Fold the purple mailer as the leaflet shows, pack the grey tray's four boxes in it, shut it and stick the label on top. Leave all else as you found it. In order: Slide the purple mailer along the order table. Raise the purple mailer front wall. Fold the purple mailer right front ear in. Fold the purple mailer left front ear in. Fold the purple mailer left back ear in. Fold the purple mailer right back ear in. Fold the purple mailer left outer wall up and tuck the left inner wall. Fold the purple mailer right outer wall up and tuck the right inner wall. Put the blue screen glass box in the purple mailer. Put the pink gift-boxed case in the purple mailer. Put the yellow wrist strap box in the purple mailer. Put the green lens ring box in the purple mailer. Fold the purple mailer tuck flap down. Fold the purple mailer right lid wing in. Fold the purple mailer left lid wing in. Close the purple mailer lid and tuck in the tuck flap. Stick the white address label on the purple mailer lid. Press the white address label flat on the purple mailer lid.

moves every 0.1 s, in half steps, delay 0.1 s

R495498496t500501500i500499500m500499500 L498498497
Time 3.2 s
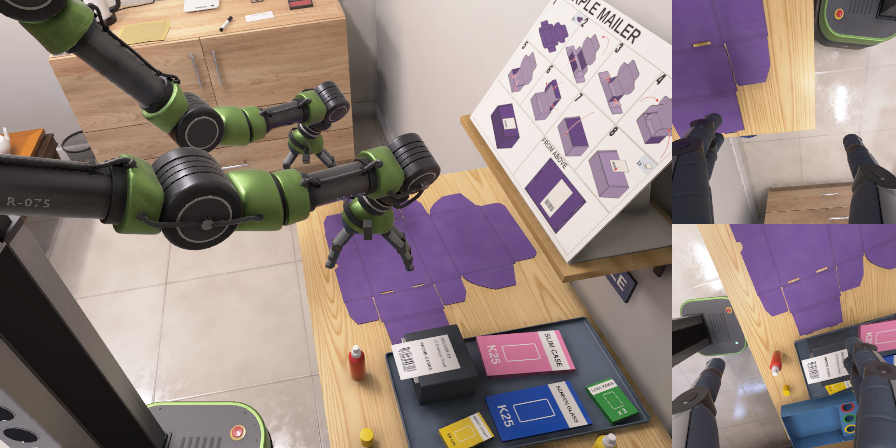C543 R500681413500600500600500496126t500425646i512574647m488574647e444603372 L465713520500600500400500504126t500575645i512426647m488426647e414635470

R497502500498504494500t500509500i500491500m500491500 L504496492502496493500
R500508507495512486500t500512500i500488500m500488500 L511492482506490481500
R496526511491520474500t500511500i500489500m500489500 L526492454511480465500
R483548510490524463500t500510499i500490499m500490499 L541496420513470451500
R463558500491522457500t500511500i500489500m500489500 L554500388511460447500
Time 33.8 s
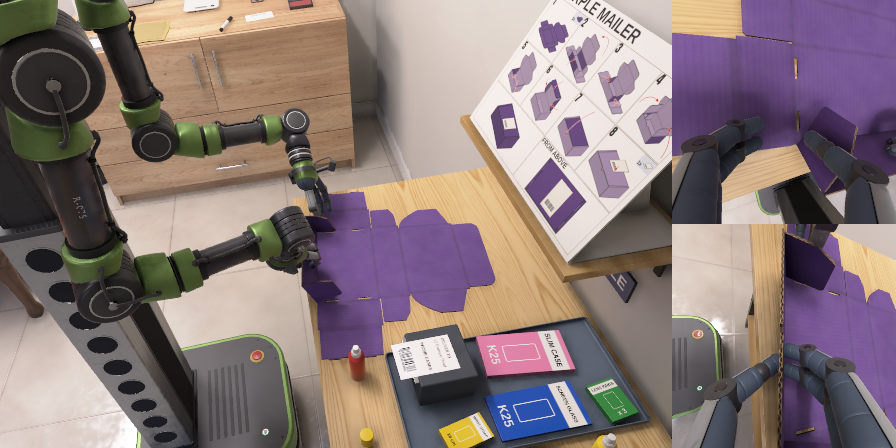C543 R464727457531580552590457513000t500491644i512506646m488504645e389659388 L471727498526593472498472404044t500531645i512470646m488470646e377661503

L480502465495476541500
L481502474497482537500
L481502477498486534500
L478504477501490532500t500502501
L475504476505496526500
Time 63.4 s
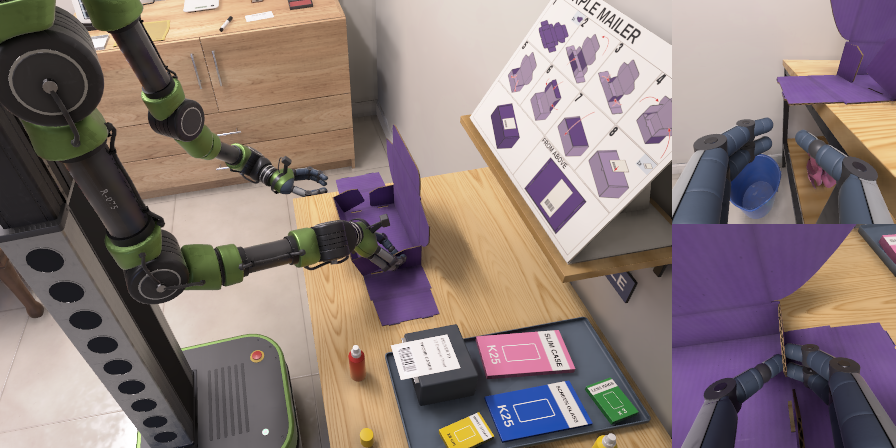C543 R517727457570570510514500401000t500493642i512508645m488507644e406661398 L469742548597523502500507400024t500521645i512480646m488480647e388660518

hold
hold
L498498497
hold
Rt500516492m500480488
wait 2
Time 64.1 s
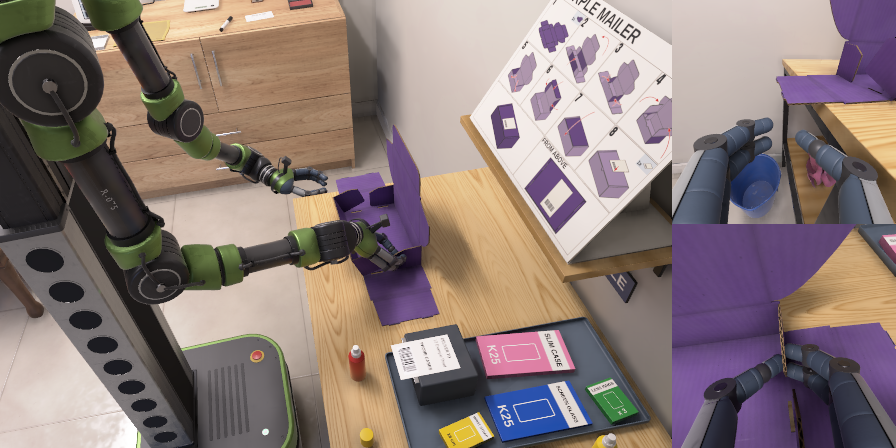C543 R517727457570570510514500401000t500493642i512508645m488507644e406661398 L469742548597523502500507400024t500521645i512480646m488480647e388660518

L515498497
L535498497
L556498501
L565498507
L559498509
L546498508
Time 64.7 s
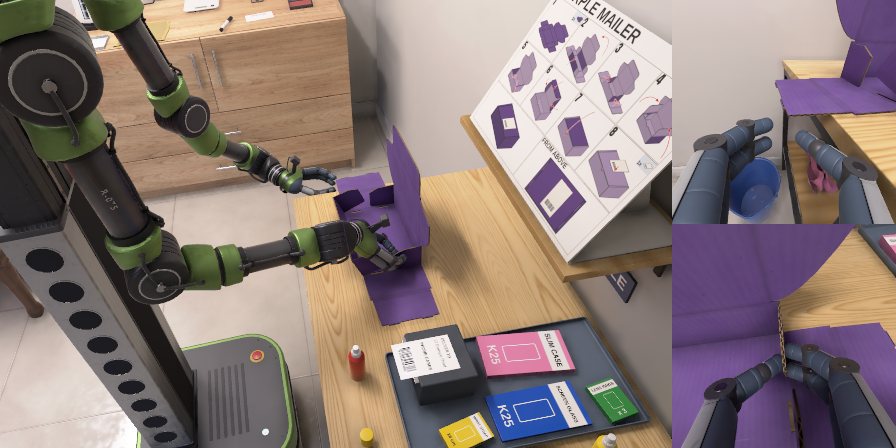C543 R517727457570570510514500401000t500493642i512508645m488507644e406661398 L478742548597523502501507400024t500521645i512480646m488480647e395658524

L528498504
L514494502
R499500498504500502500i500488495 L505478496502502503500
R499500496507500502500 L500458493504502505500
R501500494508500501500 L499442488505502506500
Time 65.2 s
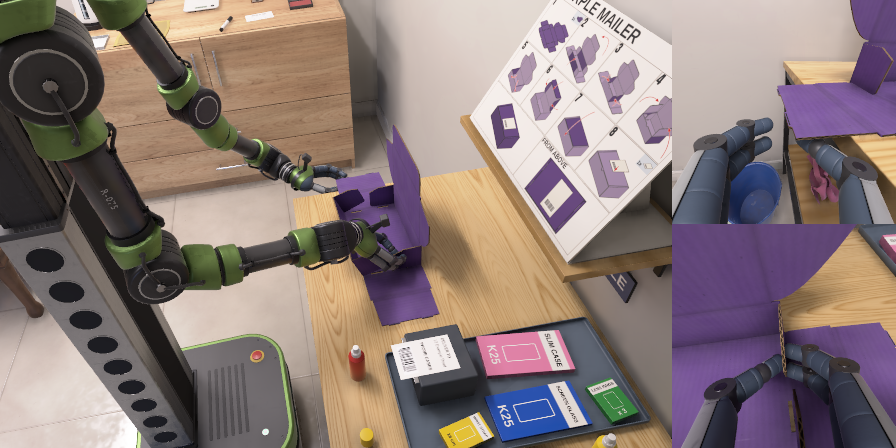C543 R517727457570571510514501401000t500493642i512508645m488507644e406661398 L484740549597524502500507400024t500521645i512480646m488480647e394658522

R500500493508500501500 L499436488505502506500
R500500493508500501500 L502432489506506508500
R501502494511500502500 L507412485516518515500
R501502494514500502500 L511388482526530525500
R500500493514500502500 L517372470540544535500
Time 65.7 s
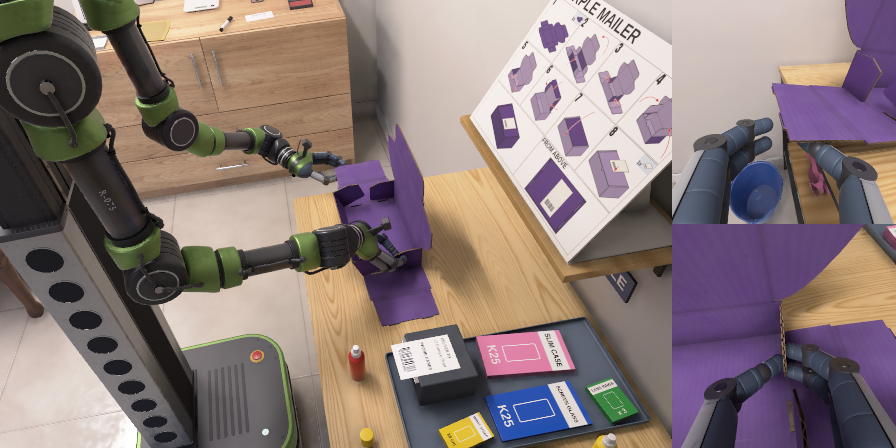C543 R517727456569571515514508401000t500493642i512508645m488507643e406661397 L484725546594533497492513401024t500521645i512480646m488480647e384661508

R500502493512500503500 L524368458549558543500
R499502496508500501500 L527380445549560546500
Rt500515492i500485493 L528398437540554545500t500502500i500499500m500499500
L526424431524530542500
R497504502498500501500 L524446428505502541500
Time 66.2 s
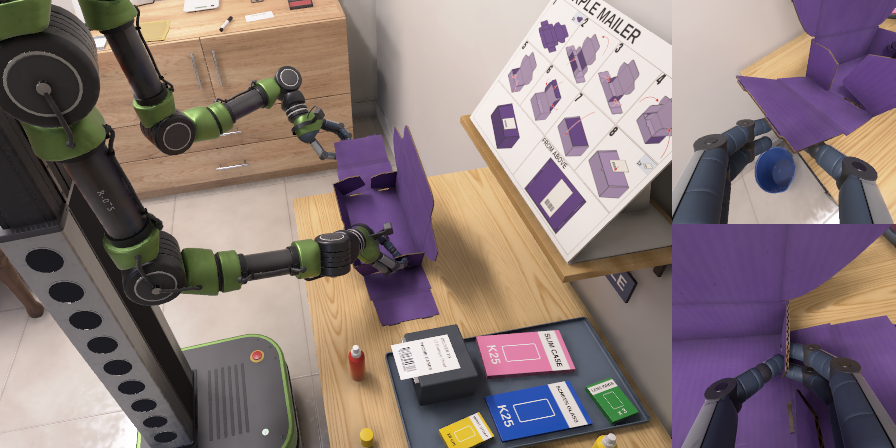C543 R517726455569570520513514402000t500494642i512510646m488506643e406661397 L489701535573565479448533421025t500521645i512479646m488480647e388660510

R495504504496500501500 L521470430488478538500t500506501i500496500m500496500
R496504505494500499500 L517492438474462536500t500504501i500499500m500499500
R496502505490498497500 L513516453467454532500t500510500i500493500m500493500
R498502507486498498500 L506540468462448526500t500506500i500498500m500498500
R496502508483498497500 L503554480467450517500t500510500i500493500m500493500
